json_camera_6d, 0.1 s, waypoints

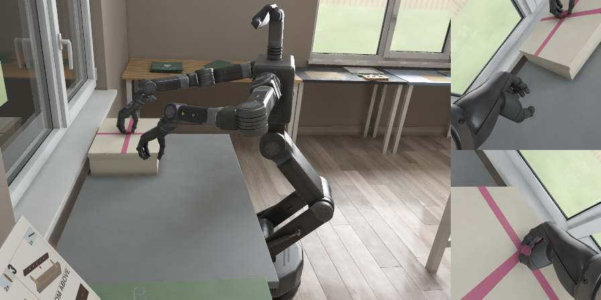R -450 -89 1809, -4 91 41, -83 20 -53, 18, tips 15 31 124, 21 63 125, 4 66 125, -12 60 121, -28 62 109. L -278 21 1494, -5 91 42, 96 16 -23, 31, tips 15 -24 124, 21 -70 126, 4 -70 126, -13 -70 121, -27 -72 109. Base. Camera 812, 5 -91 -41
{"right": {"position": [-0.450, -0.089, 1.809], "rotation": [0.561, 0.363, -0.744, -0.827, 0.199, -0.526], "gripper": 0.018, "thumb": [0.015, 0.031, 0.124], "index": [0.021, 0.063, 0.125], "middle": [0.004, 0.066, 0.125], "ring": [-0.012, 0.060, 0.121], "little": [-0.028, 0.062, 0.109]}, "left": {"position": [-0.278, 0.021, 1.494], "rotation": [0.279, -0.387, 0.879, 0.959, 0.160, -0.234], "gripper": 0.031, "thumb": [0.015, -0.024, 0.124], "index": [0.021, -0.070, 0.126], "middle": [0.004, -0.070, 0.126], "ring": [-0.013, -0.070, 0.121], "little": [-0.027, -0.072, 0.109]}, "base": [0.000, 0.000, 0.000]}

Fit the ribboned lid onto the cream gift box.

{"right": {"position": [-0.450, -0.082, 1.813], "rotation": [0.561, 0.363, -0.744, -0.827, 0.200, -0.526], "gripper": 0.003, "thumb": [0.016, 0.050, 0.118], "index": [0.020, 0.054, 0.122], "middle": [0.004, 0.057, 0.123], "ring": [-0.012, 0.061, 0.121], "little": [-0.028, 0.063, 0.109]}, "left": {"position": [-0.277, 0.020, 1.493], "rotation": [0.269, -0.388, 0.882, 0.962, 0.160, -0.223], "gripper": 0.032, "thumb": [0.015, -0.024, 0.124], "index": [0.021, -0.070, 0.126], "middle": [0.004, -0.070, 0.126], "ring": [-0.013, -0.070, 0.121], "little": [-0.027, -0.072, 0.109]}, "base": [0.000, 0.001, 0.000]}
